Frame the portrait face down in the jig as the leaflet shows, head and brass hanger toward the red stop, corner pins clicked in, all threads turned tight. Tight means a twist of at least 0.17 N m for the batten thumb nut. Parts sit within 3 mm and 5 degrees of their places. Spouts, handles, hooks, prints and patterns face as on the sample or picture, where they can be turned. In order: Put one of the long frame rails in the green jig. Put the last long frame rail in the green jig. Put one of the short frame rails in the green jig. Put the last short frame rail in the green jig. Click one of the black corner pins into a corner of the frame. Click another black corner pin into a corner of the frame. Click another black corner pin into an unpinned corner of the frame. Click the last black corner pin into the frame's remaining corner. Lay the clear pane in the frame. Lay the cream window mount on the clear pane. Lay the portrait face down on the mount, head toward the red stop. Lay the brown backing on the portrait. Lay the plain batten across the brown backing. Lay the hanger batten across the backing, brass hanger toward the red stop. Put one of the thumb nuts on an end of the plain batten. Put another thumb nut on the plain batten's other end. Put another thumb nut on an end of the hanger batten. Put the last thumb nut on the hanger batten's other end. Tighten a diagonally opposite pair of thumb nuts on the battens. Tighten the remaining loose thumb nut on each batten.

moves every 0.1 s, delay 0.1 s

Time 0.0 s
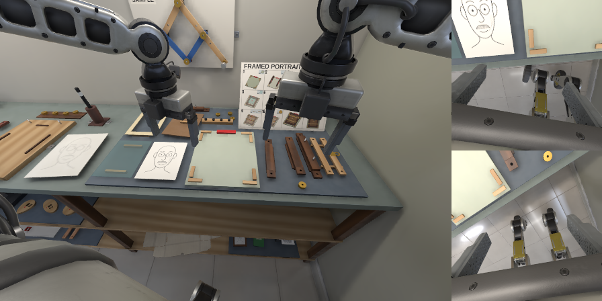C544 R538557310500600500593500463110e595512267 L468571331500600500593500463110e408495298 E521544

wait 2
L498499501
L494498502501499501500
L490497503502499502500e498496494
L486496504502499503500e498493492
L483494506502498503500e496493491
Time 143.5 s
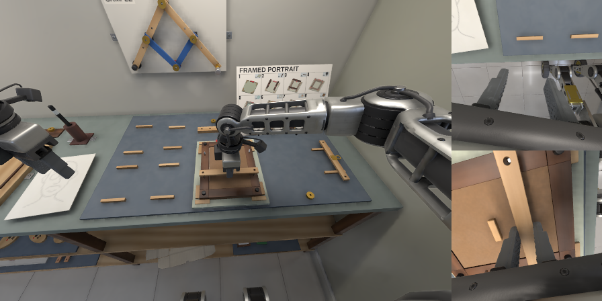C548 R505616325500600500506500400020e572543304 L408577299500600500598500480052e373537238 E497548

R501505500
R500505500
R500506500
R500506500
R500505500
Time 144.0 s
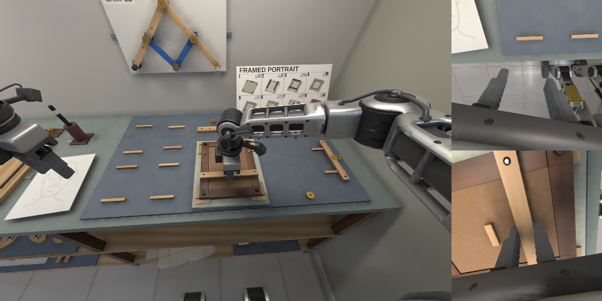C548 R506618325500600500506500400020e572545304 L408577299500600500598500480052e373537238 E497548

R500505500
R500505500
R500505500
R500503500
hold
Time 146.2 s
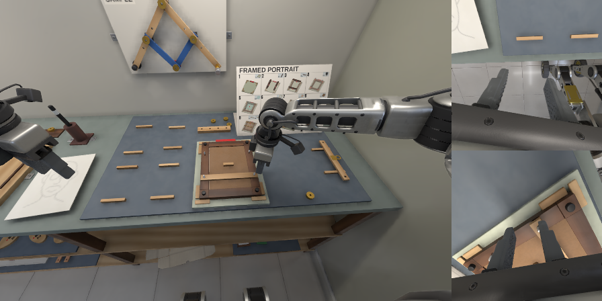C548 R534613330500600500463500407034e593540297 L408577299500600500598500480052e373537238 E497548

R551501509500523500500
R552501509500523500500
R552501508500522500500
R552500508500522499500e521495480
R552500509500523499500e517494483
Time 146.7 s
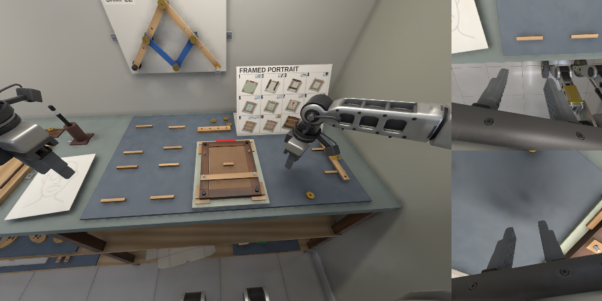C548 R562614334500600500429500430034e609539285 L408577299500600500598500480052e373537238 E497548

R551500510500523500500
R551501509500522500500
R552501509500522500500
R552501509500523500500
R551500509500522500500
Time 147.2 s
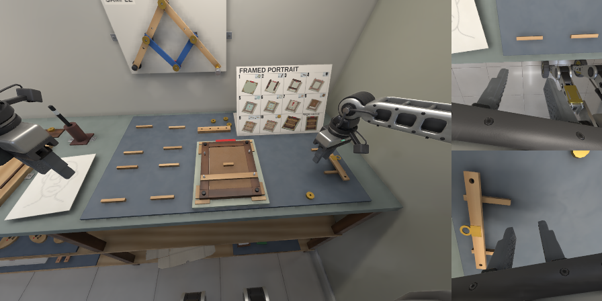C548 R589614339500600500406500465034e617537277 L408577299500600500598500480052e373537238 E497548

R547501508500520499500
R540503506501517499500
R524508504501511500500
R510512502
R501509501
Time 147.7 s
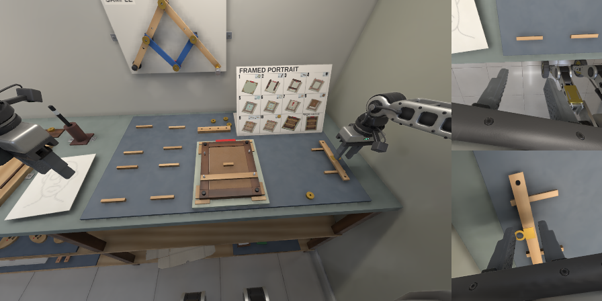C548 R609616342500600500400500494034e618538274 L408577299500600500598500480052e372537238 E497548

R500503500500500499500
hold
R499500500
R499501500
R499506500
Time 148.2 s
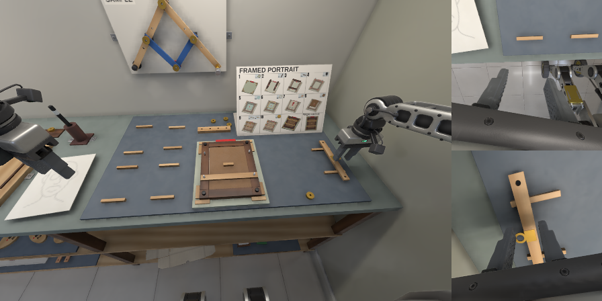C548 R609618342501600500400501494034e618539274 L408577299500600500598500480052e373537238 E497548

R499511499500500501500
R499514499
R499515500
R499514501
R499512500
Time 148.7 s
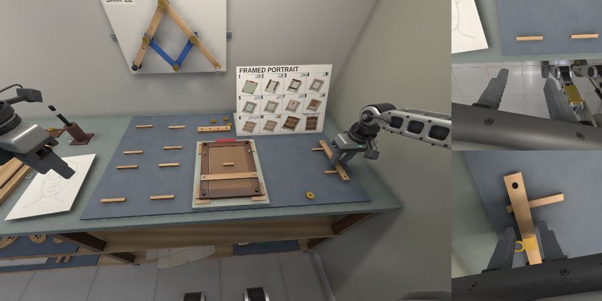C548 R608624342500600500400500494034e617542275 L408577299500600500598500480052e373537238 E497548

R500506500
hold
hold
R500500500500500500466
hold
hold
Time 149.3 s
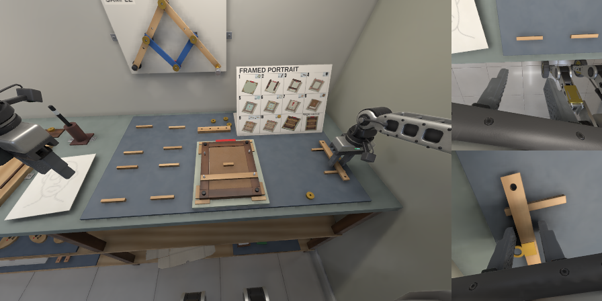C548 R608627342500600500400500494022e616543276 L408577299500600500598500480052e373537238 E497548

hold
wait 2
R500493500
R498485500499499500500
R486480501500494500500e502489500
R472481503500488500500
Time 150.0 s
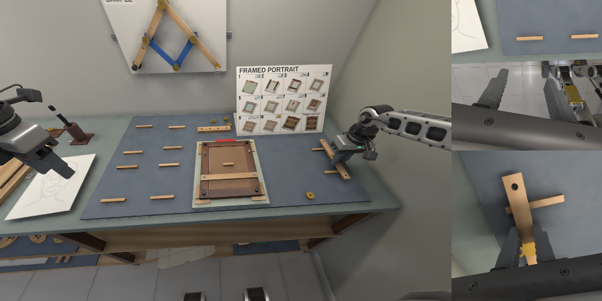C548 R608624342500600500400500494020e617542276 L408577299500600500598500480052e373537238 E497548

R459486504500481500500
R449492505500476500500
R445495506500475500500
R444495506499475500500
R445495505499475500500
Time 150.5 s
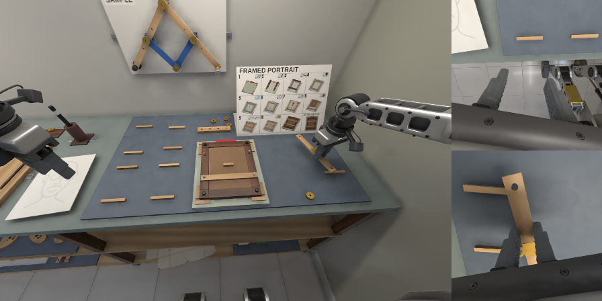C548 R586617344500600500408500460020e613540281 L408577299500600500598500480052e373537238 E497548

R445495505500475501500
R445495505500475501500e474498523
R445494506500475501500
R445494506500475500500
R445495505500475500500
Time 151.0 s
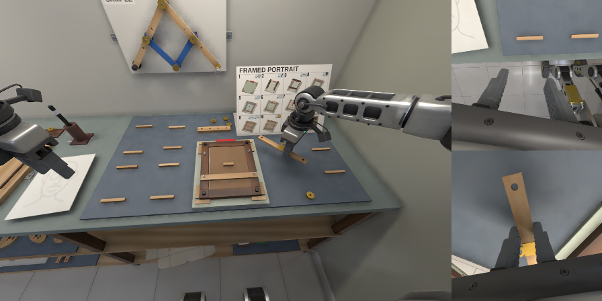C548 R557614347500600499436499423020e599539293 L408577299500600500598500480052e373537238 E497548

R445495505501475501500
R445495506501475501500
R445495506500475501500
R445495505500475500500
R450498504500477500500
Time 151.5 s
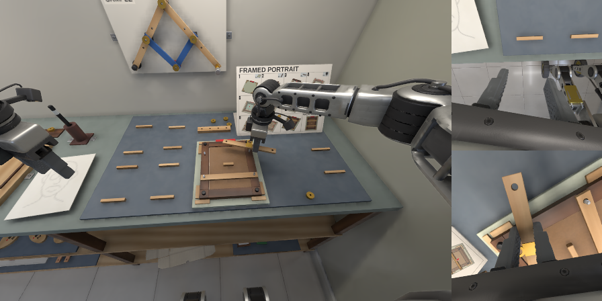C548 R527612350499600499478499402020e579540303 L408577299500600500598500480052e373537238 E497548

R458501504501481500500
R476508503501489501500
R492513501
R500511500
R501504500500500500500
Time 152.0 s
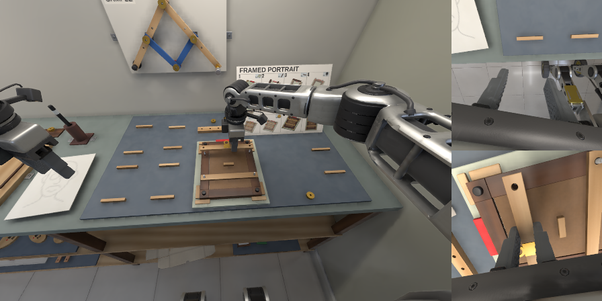C548 R510614352499600500506500400020e563543306 L408577299500600500598500480052e373537238 E497548

hold
R500500500
hold
R501502500
R501504500499500499500
R501506500
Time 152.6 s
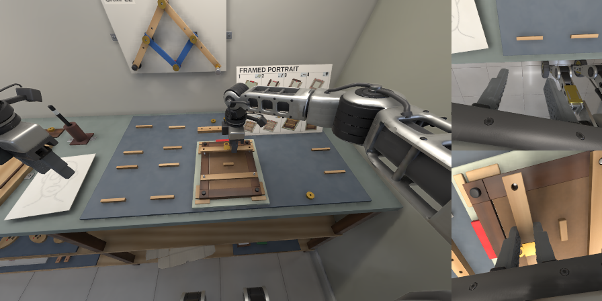C548 R510615352499600500506500400020e563543306 L408577299500600500598500480052e373537238 E497548

R500506499
R500505499
R500505500
R500505500
R500505500
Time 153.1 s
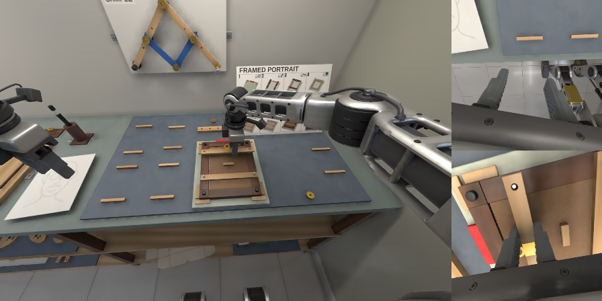C548 R510618352500600499506499400020e562545306 L408577299500600500598500480052e373537238 E497548

R500505500
R500505500
R500505500
R500505500
hold
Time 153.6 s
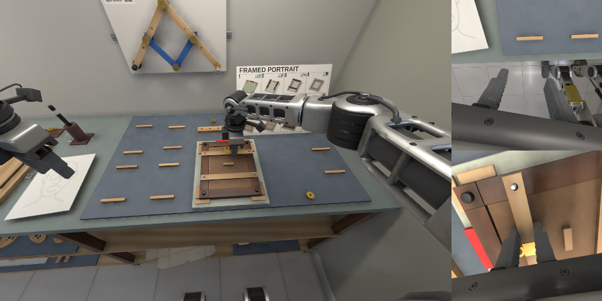C548 R510621352500600499506499400020e561546305 L408577299500600500598500480052e373537238 E497548

R500501500
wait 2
R500501500500499500514
hold
R500501501500500500500
hold
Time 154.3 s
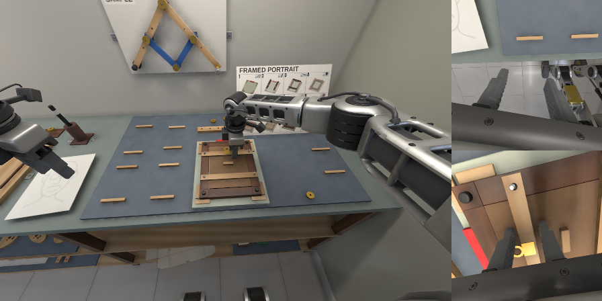C548 R510621352500600499506499400034e561547305 L408577299500600500598500480052e373537238 E497548

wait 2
R501494501
R502486499500501500500
R511481493500504500500
R522481485500508500500
R535488478500512500500
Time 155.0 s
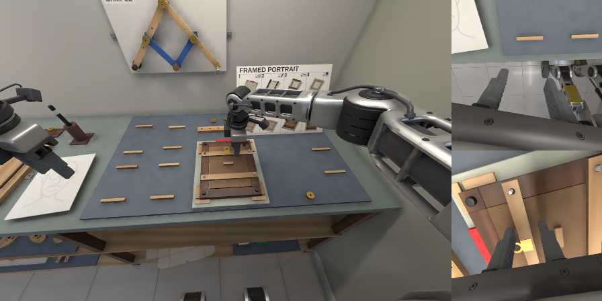C548 R513616350500600499502499400034e565544306 L408577299500600500598500480052e373537238 E497548

R542495472500515500500
R546499469500516500500
R546500469500517500500
R546502469500517500500e546493476
R546502469499517500500
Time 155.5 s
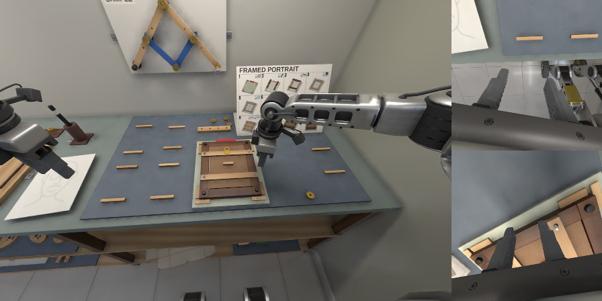C548 R536613335500600500474500403034e592540298 L408577299500600500598500480052e373537238 E497548

R546501470499516500500
R546502469499516499500
R545502469500516499500
R544502470500516500500
R542502472500515500500
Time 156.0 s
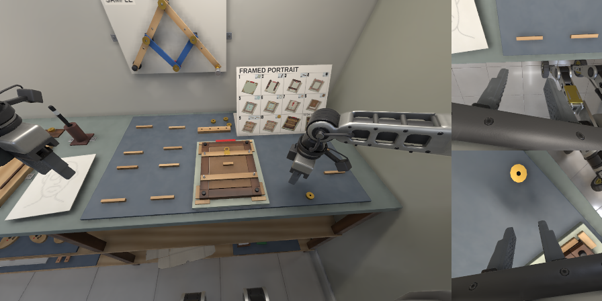C548 R560615318500600500446500416034e614538280 L408577299500600500598500480052e373537238 E497548

R537503476500513500500
R523508485500509500500
R509513493
R502510499
hold
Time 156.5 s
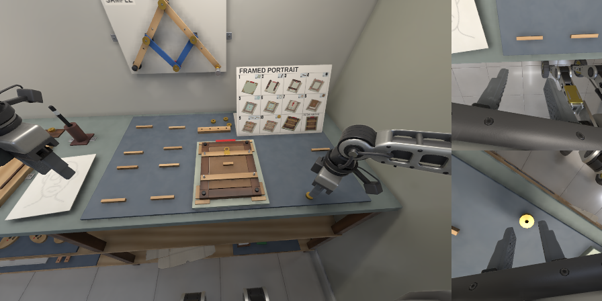C548 R573619309500600501433500426034e624537265 L408577299500600500598500480052e373537238 E497548

hold
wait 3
R499499501
hold
hold
hold
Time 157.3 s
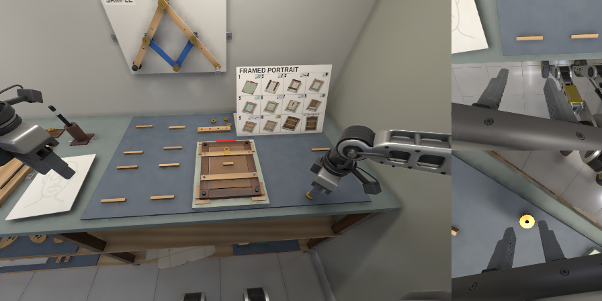C548 R573619310500600501433500425034e623537265 L408577299500600500598500480052e373537238 E497548

R500507500499500499503
R499514500
R499518500
R500518500
R500516499
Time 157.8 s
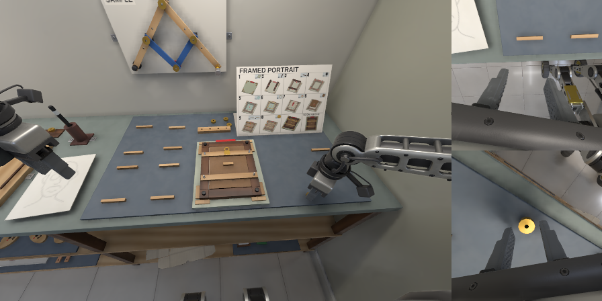C548 R573624310501600500433500425037e622539267 L408577299500600500598500480052e373537238 E497548

R500513499
hold
R500502500
R500500500
hold
R500500500500500500463
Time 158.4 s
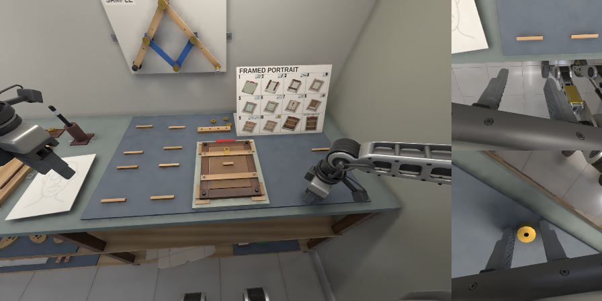C548 R573629310501600500433500425037e621541268 L408577299500600500598500480052e373537238 E497548

hold
hold
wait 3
R500493500
R498485501
R489479505500498500500e498492506
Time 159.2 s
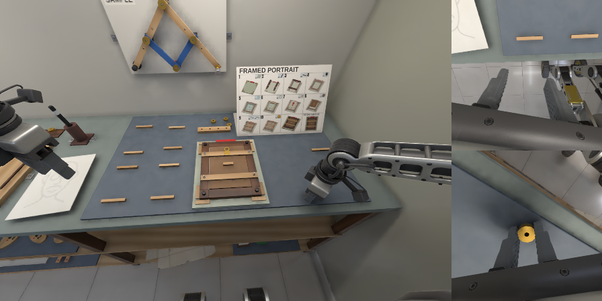C548 R573628310501600500433500425022e622541268 L408577299500600500598500480052e373537238 E497548

R477477509500496500500e491493517
R463480514500494500500
R454485517500493500500
R451488518500492500500
R450488518500492500500
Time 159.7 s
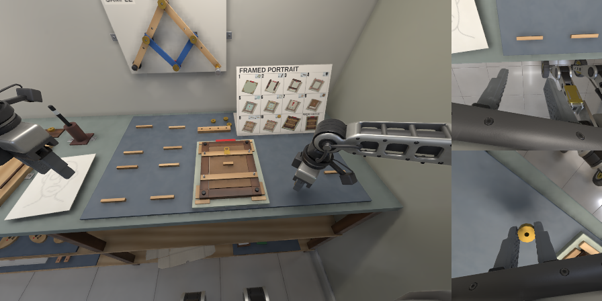C548 R558617315501600500440500420022e615539278 L408577299500600500598500480052e373537238 E497548

R450487519500492500500
R451488519500492501500
R455491517500493501500e463497526
R463496513500494500500
R478505508501496500500
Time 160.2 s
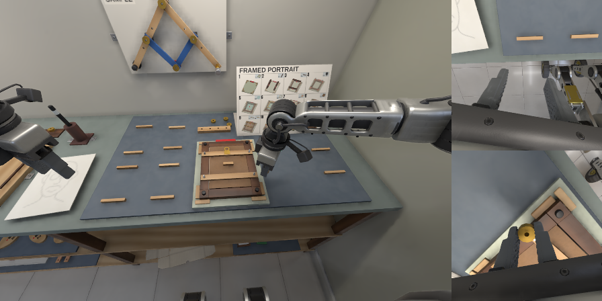C548 R532611325500600499452499412022e596539296 L408577299500600500598500480052e373537238 E497548

R492512503
R500510500
hold
hold
R500500500
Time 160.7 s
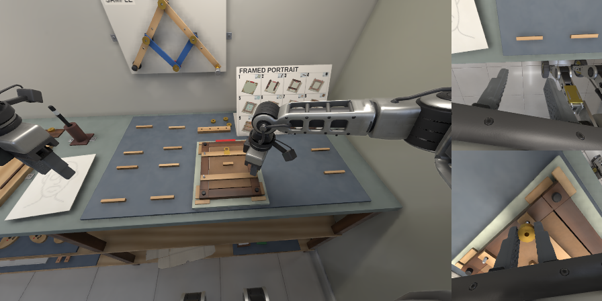C548 R527615327500600500455500411022e590541298 L408577299500600500598500480052e373537238 E497548

R500501500
R500502500
R500504499
R501505499
R501505500
R500505500
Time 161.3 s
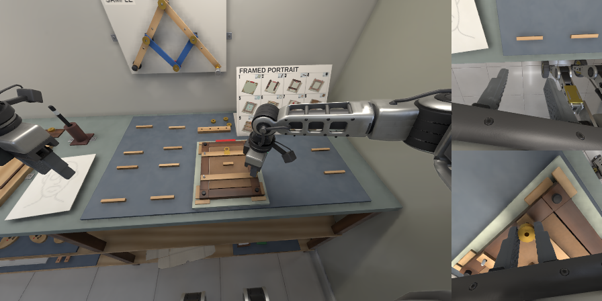C548 R527616327500600500455500411022e590542298 L408577299500600500598500480052e373537238 E497548

R499505500
R500505500
R500505500
R500503500501500500500
hold
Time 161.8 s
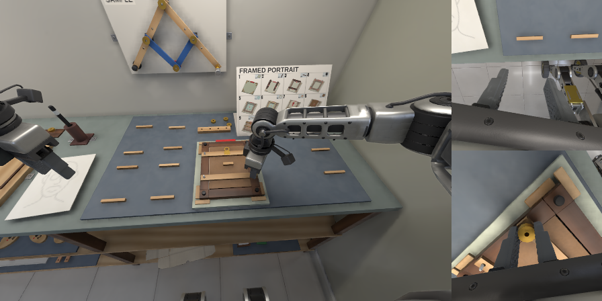C548 R527619327500600500455500411022e590543298 L408577299500600500598500480052e373537238 E497548

hold
R500501500501500500514
hold
hold
hold
hold
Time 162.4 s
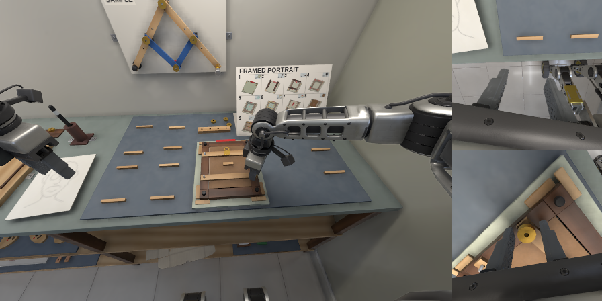C548 R527619327501600500455501411036e590543298 L408577299500600500598500480052e373537238 E497548

hold
R500492500
R500486500
R500484500
R500488500
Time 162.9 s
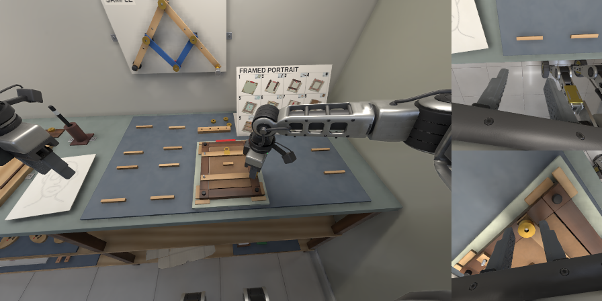C548 R527615327500600501455501411036e590542298 L408577299500600500598500480052e373537238 E497548

R500493500
hold
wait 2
B500500494
B500500483
B500500469
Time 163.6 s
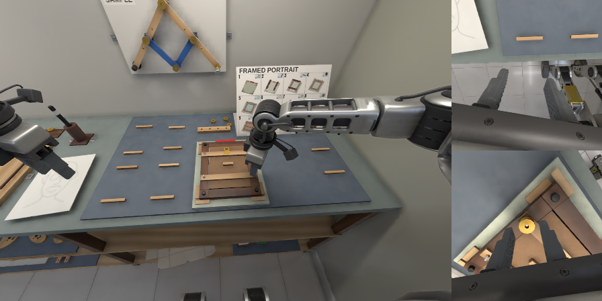C548 R527613327501600501455501411036e591540298 L408577299500600500598500480052e373537238 E497548

R501500500 L501500501 B500500457
B500500447
R501500500 B500500438
B500500431
B500500426
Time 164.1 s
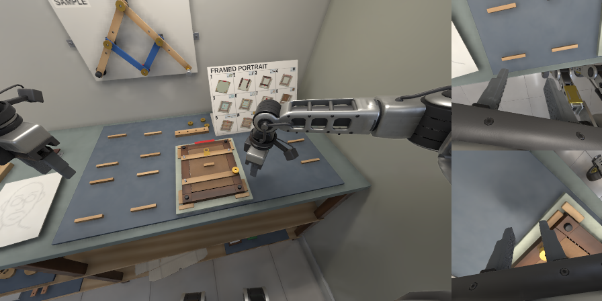C548 R527613327501600501455501411036e591540298 L408577300500600500598500480052e373537238 E497548

L501500501 B500500423
B500500422
B500500423
B500500427
B500500432
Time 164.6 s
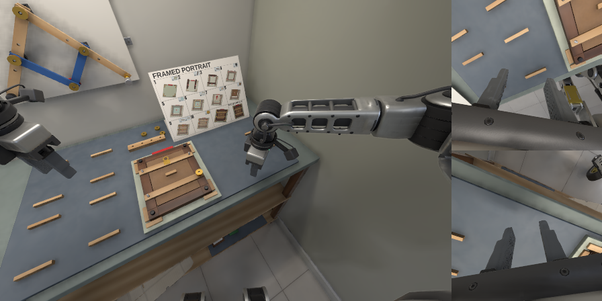C548 R527613327500600501455501411036e591540298 L408577300500600500598500480052e373538239 E497548

B500500440
B500500449
L499500499 B500500460
B500500471
L499500499 B500500484
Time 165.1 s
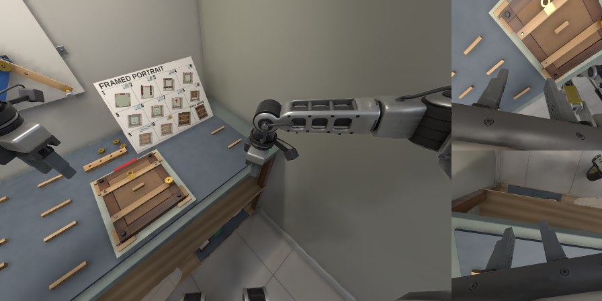C548 R527613327500600501455501411036e591540298 L408577300500600500598500480052e373538239 E497548

R499500500 L499500499
hold
R499500500
hold
hold
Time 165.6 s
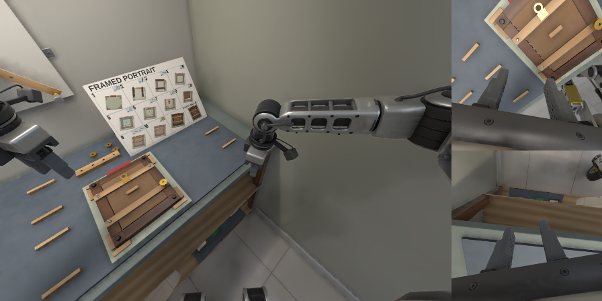C548 R527613327501600501455501411036e591540298 L408577299500600500598500480052e373537238 E497548

hold
E515500
E544500
E578500
E606500
E617500
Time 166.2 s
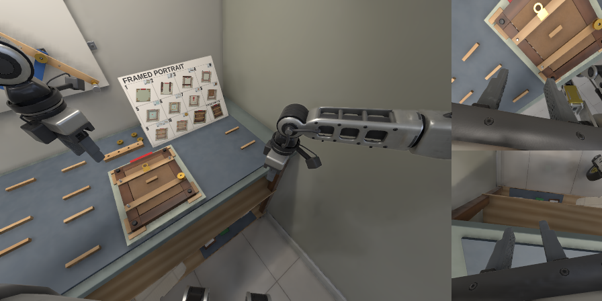C548 R546613320501600501438501421036e603540279 L424577317500600500592500461052e377537263 E508548

E609500
E583500
hold
hold
hold
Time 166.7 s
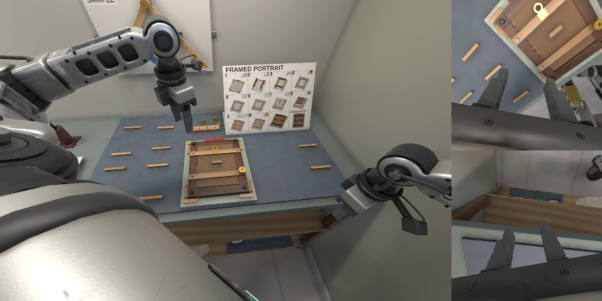C548 R583613290501600500409501458036e616540228 L472577342500600500564500423052e407537315 E535548

hold
hold
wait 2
R500493500 L500503506501499499485
R500485500500499500500 L501508514502498499500
R502475498500494500500 L501514524503496498500
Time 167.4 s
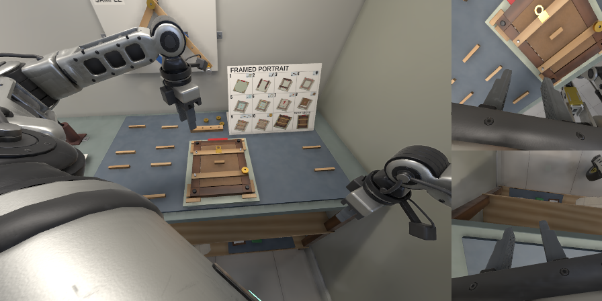C548 R584611288501600500409501459036e616540226 L474578344501600501564501423037e408537317 E536548

R504469494500487500500 L502518532505494497500
R508469486500473500500 L502522540507492496500
R512474480499460500500 L502524545507492496500
R515477477499454500500 L502526547507492496500
R514477477499453500500 L502526547507492495500
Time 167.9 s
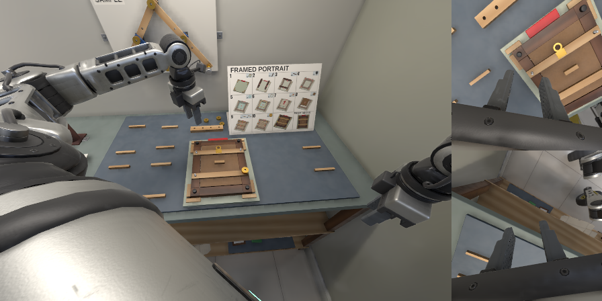C548 R588596282501600500437501423036e619533219 L475589364506599511573503432037e411541318 E536548

R514477476499452500500 L502526547508491495500
R514477476499452500500 L502525547508491495500
R514478477499452501500e504489471 L503525547507492495500
R514478478499453500500e503489471 L503525547507492494500
R513480479500457500500e501492474 L503525548507492494500
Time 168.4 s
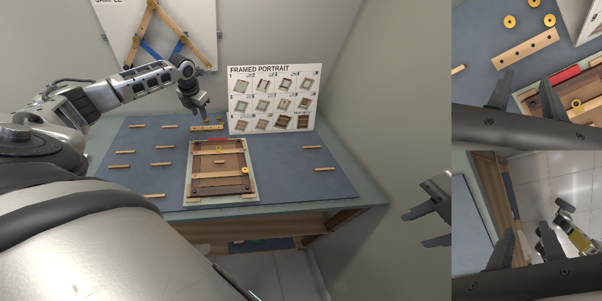C548 R595584269500600500518500402036e622527204 L476603388512596524583504444037e419550322 E536548

R511483482500463500500 L502524547507492494500
R508488487499473500500 L502523542507492494500
R505492492499482500500 L502521536506494495500
R503496496500491500500 L502518524504496497500
R501499498500497500500 L502515511
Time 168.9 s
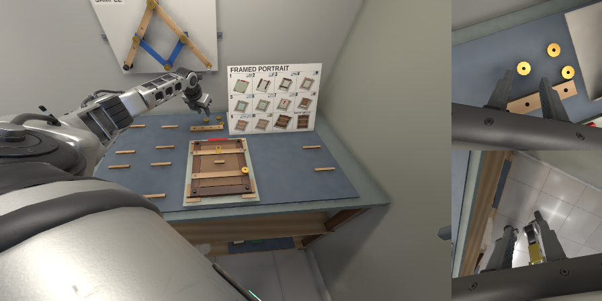C548 R600577262500600500565500424036e622524194 L477615410518592536589500455037e433557326 E536548

L502508504
hold
hold
hold
hold
L499506500
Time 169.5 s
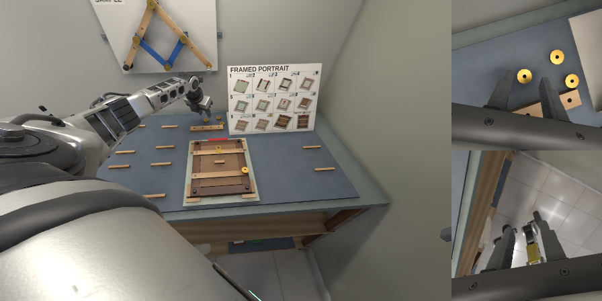C548 R600577262500600500566500425036e622524193 L478618412518591537590500456037e437559327 E536548

L499513501
L500518501499500499500
L501518502
L501516502500500500500
L501512502
